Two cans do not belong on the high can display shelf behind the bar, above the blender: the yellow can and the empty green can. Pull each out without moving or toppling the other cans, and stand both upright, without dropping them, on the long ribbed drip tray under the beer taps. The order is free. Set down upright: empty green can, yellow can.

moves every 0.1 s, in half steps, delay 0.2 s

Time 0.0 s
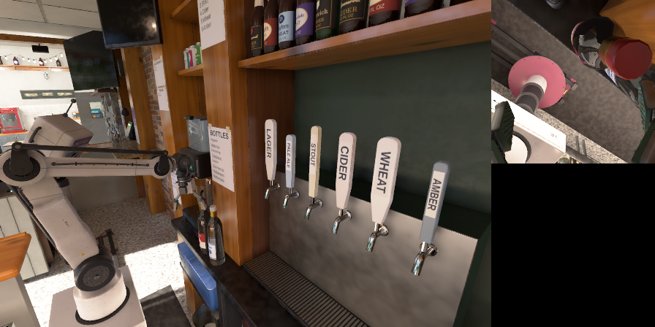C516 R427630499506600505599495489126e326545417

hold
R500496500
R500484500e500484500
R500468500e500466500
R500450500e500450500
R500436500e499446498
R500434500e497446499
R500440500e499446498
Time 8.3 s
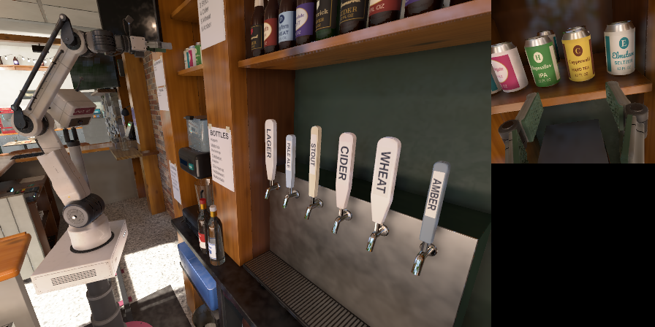C516 R411443537582501558558500418074e266519501

R511500506
R524498512
R546498523
R565496534
R582494545
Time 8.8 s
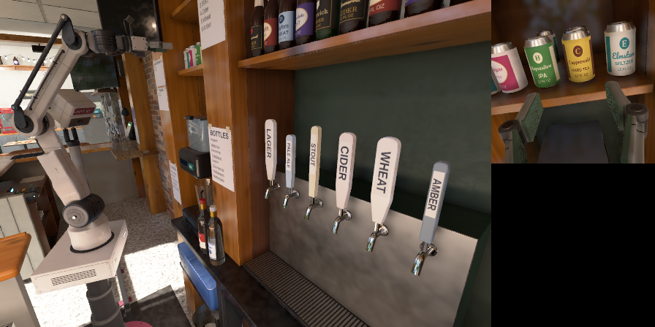C516 R412443538582501558558500418074e267519501

R594494551
R594496551
R582498549
R562498538
R541498527
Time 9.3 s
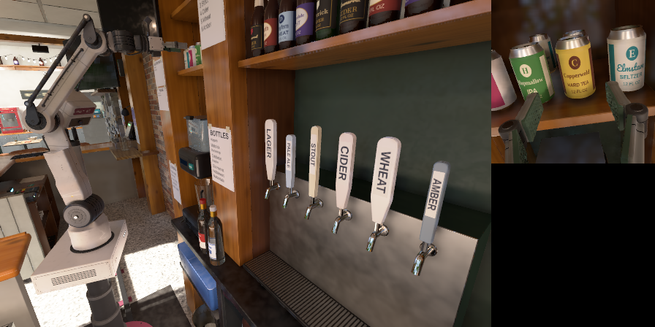C516 R428442547582501558558500418074e282516500

R523498514
hold
R503500501
hold
hold
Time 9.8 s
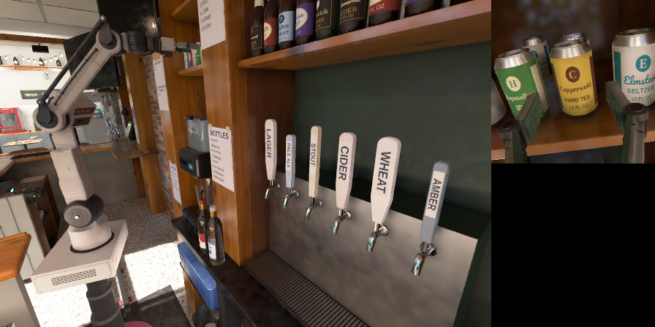C516 R437442552582501558558500418074e291515500

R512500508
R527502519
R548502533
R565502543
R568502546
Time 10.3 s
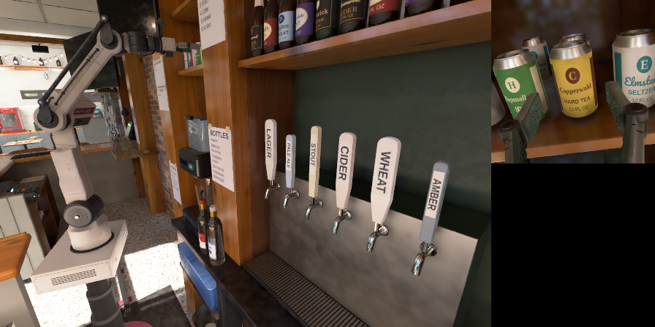C516 R438442553582501558558500418074e292515501

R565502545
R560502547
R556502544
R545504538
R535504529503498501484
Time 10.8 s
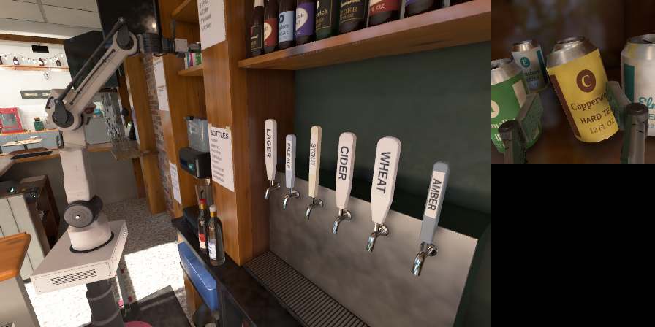C516 R451442561582501557557500418074e306515504

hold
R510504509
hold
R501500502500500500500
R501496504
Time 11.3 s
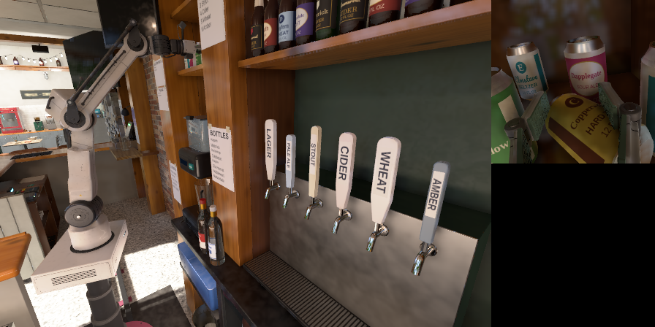C516 R458442567582500558558500418059e314516506

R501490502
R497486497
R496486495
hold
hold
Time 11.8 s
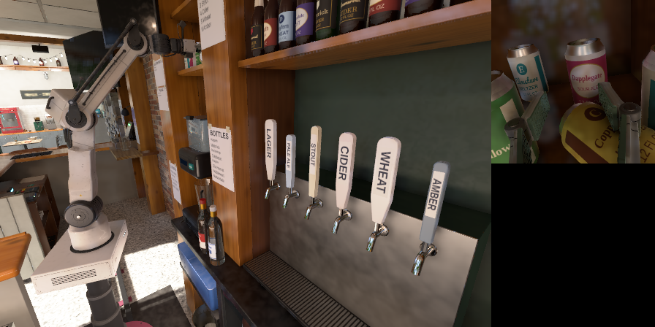C516 R458441567582500558558500418059e315517506

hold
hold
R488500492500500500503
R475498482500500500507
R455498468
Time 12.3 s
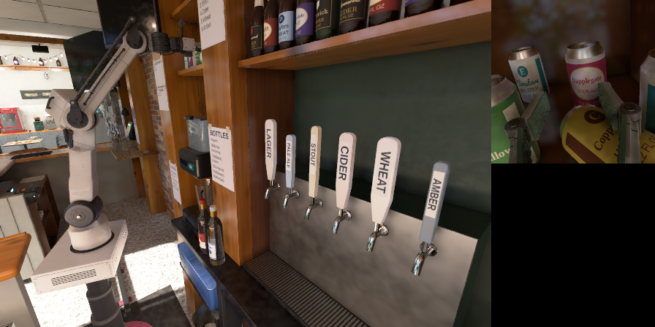C516 R457440566582500558558500418059e316517507

R441498455500500500520
R438498441
R443500432500500500526
R470504426
R496512426500500500505
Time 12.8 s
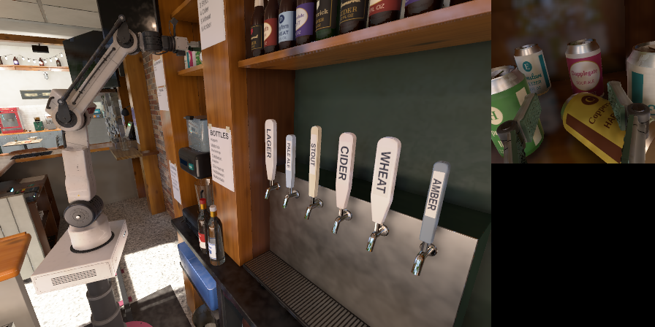C516 R449440560582500558558500418084e305515503

R517524439
R522536457
R517550478
R516556496
R515552505
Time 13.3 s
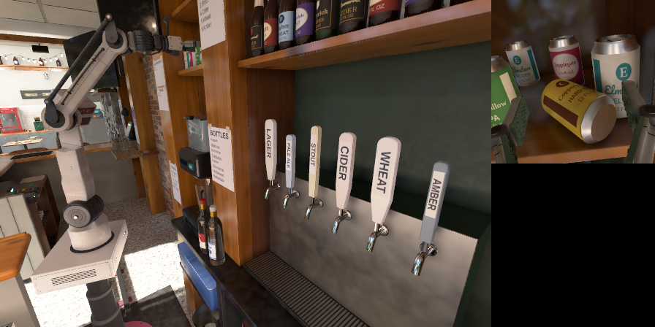C516 R447443546582500558558500418102e298515502

R514538509
R511522506
R506510504
hold
hold
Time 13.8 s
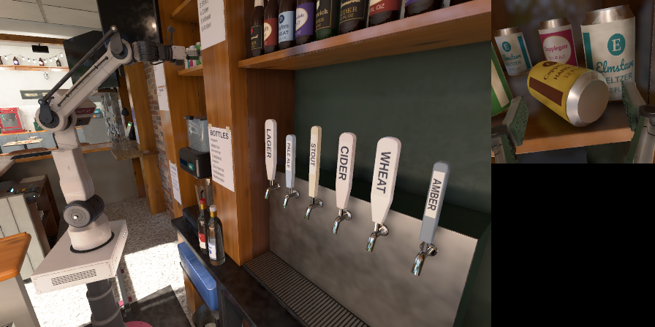C516 R450452546582500558558500418102e293515501

hold
R507500506
R513500510
R516500517
R513500521
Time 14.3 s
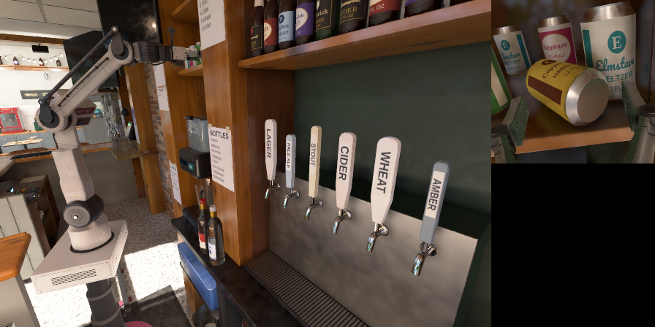C516 R450452546582500558558500418102e293515501

R501500523
R489500526
R480500525
R473500524
R470500521
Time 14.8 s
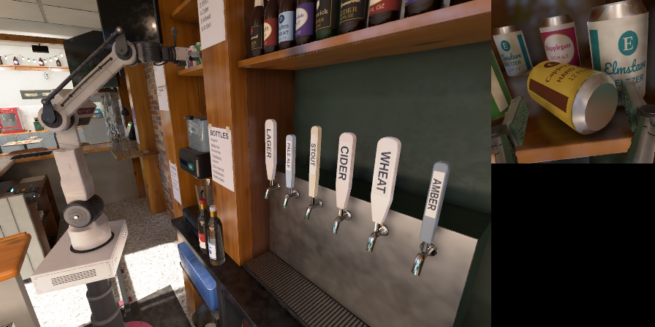C516 R452452550582500558558500418103e295515501

R470500521
R469500519
R471500520
R474500517
R480500514
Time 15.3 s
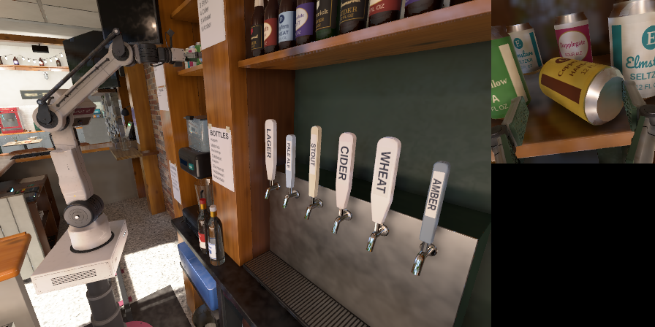C516 R446452555582500557557500418102e290515500

R488500509
hold
R497500503
hold
hold
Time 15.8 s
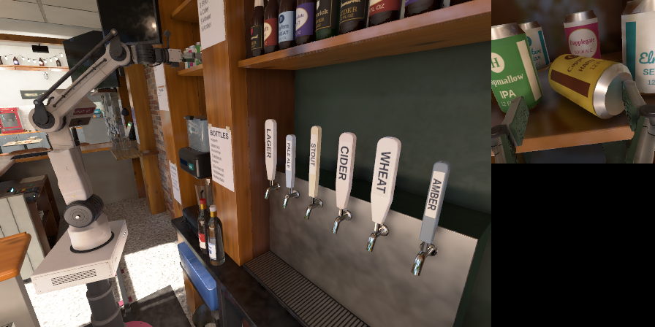C516 R442452557582500557557500418102e287516499

hold
R501500493499496503496
R501500487499490503492
R502500473497480503500
R504500466497474503492
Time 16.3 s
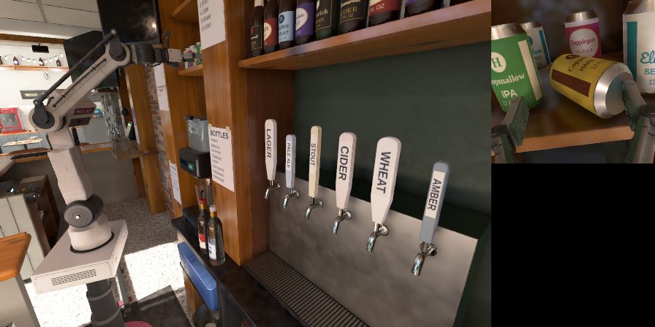C516 R442452557582500558558500418102e287516499

R506500461497468503500
R509500462497466503494
R511500463495464504500
R512502465495464504496
R513502469495464504500
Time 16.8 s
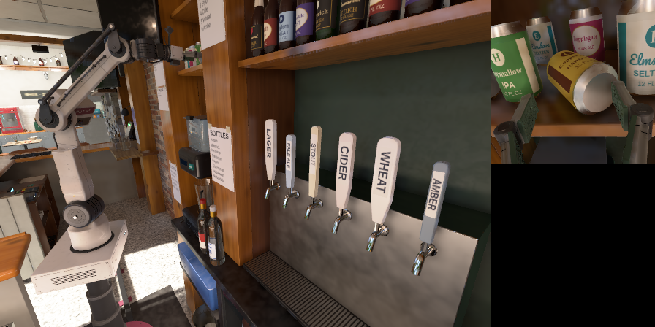C516 R443452551570503571572500430082e295515501

R515502473495466504496
R514500481497470503500
R514502486497476503500
R510500494498480501500
R507500497498486501500
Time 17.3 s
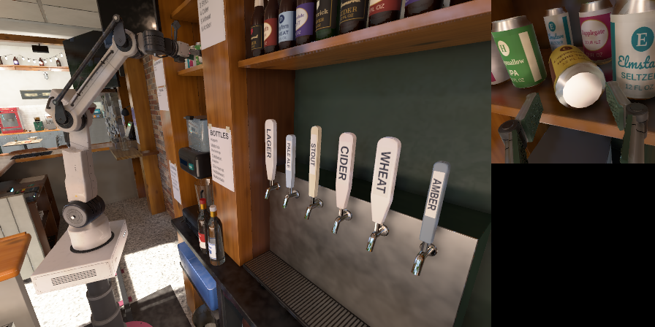C516 R445452545552507585585500448074e313516500

R507500501500488500500
R506500504500490500500
R502500506500492500500
hold
hold
